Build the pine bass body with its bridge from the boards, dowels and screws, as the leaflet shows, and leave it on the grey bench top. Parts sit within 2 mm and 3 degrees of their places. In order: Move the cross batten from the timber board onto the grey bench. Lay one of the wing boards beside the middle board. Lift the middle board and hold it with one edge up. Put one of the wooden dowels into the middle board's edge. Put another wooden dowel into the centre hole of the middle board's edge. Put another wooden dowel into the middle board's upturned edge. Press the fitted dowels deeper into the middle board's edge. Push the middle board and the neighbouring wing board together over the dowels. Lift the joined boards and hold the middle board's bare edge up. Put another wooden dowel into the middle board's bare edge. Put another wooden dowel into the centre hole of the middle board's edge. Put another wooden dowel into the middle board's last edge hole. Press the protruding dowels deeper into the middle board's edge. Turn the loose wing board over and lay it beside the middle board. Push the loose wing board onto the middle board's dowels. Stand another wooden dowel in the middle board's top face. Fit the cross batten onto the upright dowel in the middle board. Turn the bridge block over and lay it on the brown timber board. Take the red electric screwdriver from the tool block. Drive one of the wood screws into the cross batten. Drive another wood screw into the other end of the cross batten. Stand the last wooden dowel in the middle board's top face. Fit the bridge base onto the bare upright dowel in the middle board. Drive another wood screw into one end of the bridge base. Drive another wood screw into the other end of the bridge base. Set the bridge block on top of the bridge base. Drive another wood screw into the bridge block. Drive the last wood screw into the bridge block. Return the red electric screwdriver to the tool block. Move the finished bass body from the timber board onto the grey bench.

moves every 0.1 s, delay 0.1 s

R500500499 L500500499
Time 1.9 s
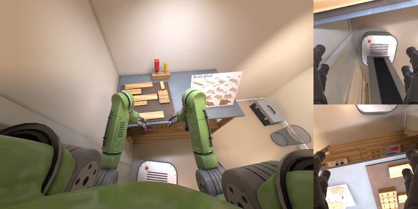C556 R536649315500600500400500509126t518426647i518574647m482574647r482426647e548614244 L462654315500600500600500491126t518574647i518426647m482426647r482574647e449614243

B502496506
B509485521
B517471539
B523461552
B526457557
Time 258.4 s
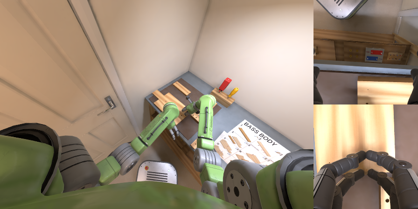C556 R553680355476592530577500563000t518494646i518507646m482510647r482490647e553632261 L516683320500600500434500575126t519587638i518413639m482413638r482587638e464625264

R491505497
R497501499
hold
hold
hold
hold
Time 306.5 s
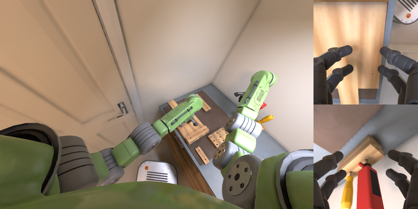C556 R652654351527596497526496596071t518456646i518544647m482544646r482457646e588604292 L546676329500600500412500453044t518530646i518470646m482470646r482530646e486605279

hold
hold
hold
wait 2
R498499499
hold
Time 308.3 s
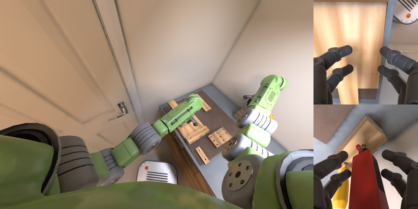C556 R669660348528596497528495596056t518463647i518535646m482536646r482464647e597599293 L546676329500600500412500453044t518530646i518470646m482470646r482530646e486605280

R503509498m500502500
R500505498i500501500m500499500
Rm500499500
hold
hold
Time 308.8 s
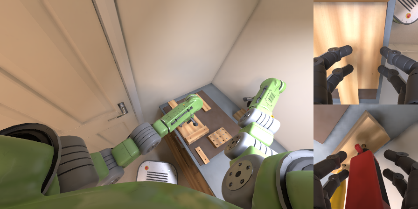C556 R671664348528596497528494596060t518462647i518538647m482538647r482462647e599598293 L546676329500600500412500453044t518530646i518470646m482470646r482530646e486605279

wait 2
Rt500506500i500494500m500494500r500506500
Rt500512500i500489500m500489500r500511500
Rt500512500i500488500m500488500r500512500
Rt500513500i500488500m500488500r500513500
Rt500512500i500488500m500501500r500505500
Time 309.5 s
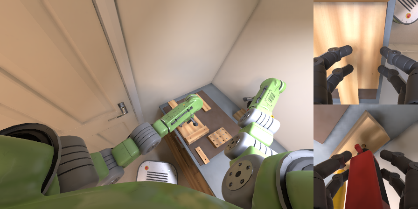C556 R671664348528596498528494596041t518472647i518529647m482530647r482470647e599599293 L546676329500600500412500453044t518530646i518470646m482470646r482530646e486605279

Rt500506500i500493500r500498500
Rt500507499i500494500
Rt500509497i500491497m500488497r500511497
Rt500521491i500473488m500469490r500531489
Rt500530484i500460476m500454479r500544477
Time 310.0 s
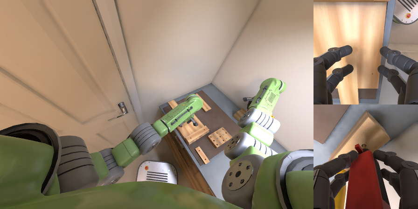C556 R671664348528596497528494596021t518482647i518519647m482531647r482474647e599599293 L546676329500600500412500453044t518530646i518470646m482470646r482530646e486605280

Rt500524487i500466481m500460483r500538481
Rt500520490i500470484m500466486r500534484
hold
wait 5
R498496498
hold
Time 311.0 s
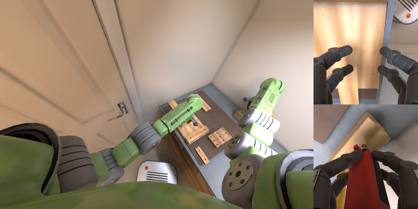C556 R670664347528596497528494596013t520486645i518516645m482527646r482478646e599599293 L546676329500600500412500453044t518530646i518470646m482470646r482530646e486605279

hold
hold
R498494498 L497499500
R498490498 L495498501500499500500
R498486499 L493497502
R498482499t498520490i500468483m501464484r500536482e502495502 L492497502500498500500
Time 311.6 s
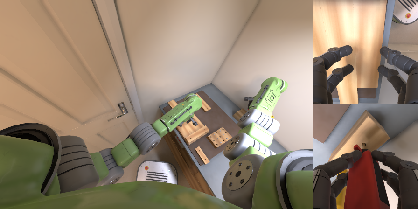C556 R670662347528596498528494596013t520486645i518516645m482527646r482478646e598599293 L545676330500600500412500452044t518530646i518470646m482470646r482530646e486605279

R498476499t498523488i500465479m501460481r501540479e502494502 L492497503
R498472498t498526485i501461475m501456477r501544474e502493503 L492497503500498500500
R498471498t499527484i501460473m501455475r501545473 L492496503
R498471499 L492497502500498500500
R498471499 L493497503
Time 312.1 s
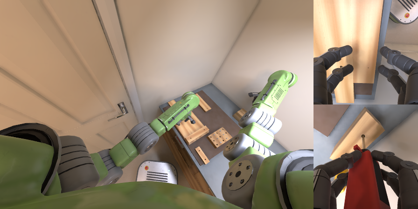C556 R670649347528596498528494596013t520487645i518516645m482526646r482478646e598597293 L541674332500600500414500449044t518530646i518470646m482470646r482530646e484605280

R497473498 L492497503500498500500
R489482498 L492497503
R479492499499500500500 L492497503501498500500
R467498499 L492496503501498500500
R460498500 L491496503500498500500
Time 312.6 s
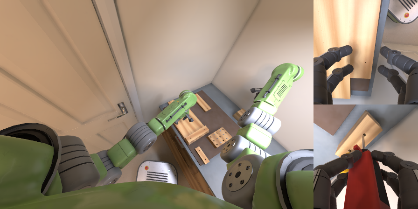C556 R665641347528596497528494596013t520487645i518516645m482526646r482478646e596595293 L538673334500600500416500446044t518530646i518470646m482470646r482530646e482605280

R457498500 L491497502
R459498500 L492497502500498500500
R464499501500497500500 L493497503
R467499504500492501500 L493497503500498500500
R462499506499487501500 L492497503500498500500
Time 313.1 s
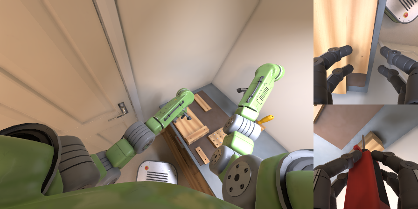C556 R645641348529596499525494597013t520487645i518516645m482526646r482478646e584604289 L535672336500600500417500444044t518530646i518470646m482470646r482530646e481604280

R453498508499484501500e477514495 L492497503
R448498509499482500500 L492497503500498499500
R448498509500482500500 L492496503
R448498509500482501500 L492496503501498500500
R448499509499482501500 L492497502
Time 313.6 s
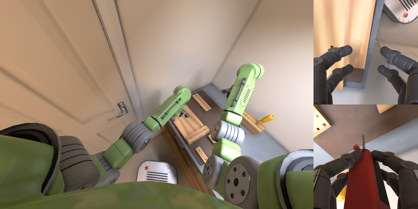C556 R620640353528596507495494600013t520487645i518516645m482526646r482478646e572610285 L531670338501600500419500441044t518530646i518470646m482470646r482530646e479604281

R449499509499482501500 L493497502500498500500
R449499510500482501500t498526485i501460473m501456476r501545473 L493497503500498500500
R449499510500482501500i501460473m501456476r501545473 L492497503500498500500
R449499509499482500500i501460473m501456476r501545473 L492497503
R453498508499483500500i501460473m501455476r501545473 L493497502500499500500
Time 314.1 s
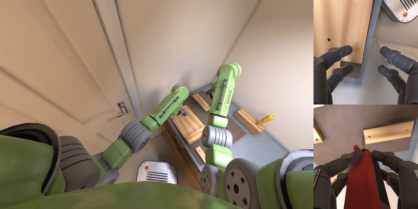C556 R594640359524596515463495593013t520487645i518516645m482526646r482478646e561613282 L528669340500600500421500438044t518530646i518470646m482470646r482530646e477603281

R459498507500486501500i501460473m501455476r501545473 L493497502500498500500
R469498505500489501500i501460473m501455476r501545473 L495498501
R477499503500492501500i501460473m501456476r501545473 L497498501
R487499501500495500500i501460473m501456476r501545473 L498499500
R495498500i501460473m501455476r501545473
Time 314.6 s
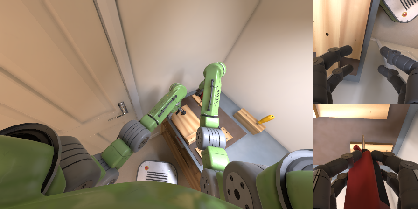C556 R577640362520596519444495582013t520487645i518516645m482526646r482478646e555614281 L526668342500600500423500437044t518530646i518470646m482470646r482530646e477603281

Ri501460473m501455476r501545473
Ri501460473m502455476r501545473
Ri501460473m502456476r501545473
Ri501460473m502456476r502545473
R499499499i502460473m502455476r502545473
Ri502460473m502455476r502545473
Ri502460473m502455476r502545473
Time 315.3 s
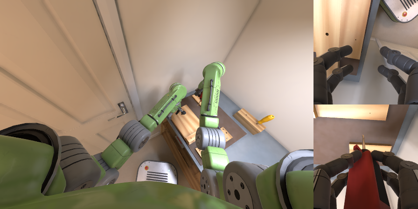C556 R577640362520596519443495582013t520487645i518516645m482526646r482478646e554614281 L525668342500600500423500437044t518530646i518470646m482470646r482530646e476603281

Ri502460473m502455476r502545473
R499498498i502460473m502455476r502545473
Ri502460473m502455475r502545472
Ri502460473m502455475r502545472 B499499496
R499498499i502460473m502456476r502545473 B495495485
Ri502460473m502455476r502545473 B489490469
Ri502460473m502455476r502545473 B484485453
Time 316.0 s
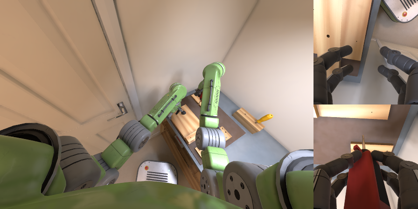C556 R577640362520596519443496582013t520487645i518516645m482526646r482478646e555614280 L526668341500600499423500437044t518530646i518470646m482470646r482530646e478603280

R504498494501500501500i502460473m502455476r502545473 B480481441
R504498495i502460473m502455476r502545473 B477479433
Ri502460473m502455476r502545473 B476478430
Ri502460473m502455476r502545473 B477479432
Ri502460473m502455476r502545473 B479482439
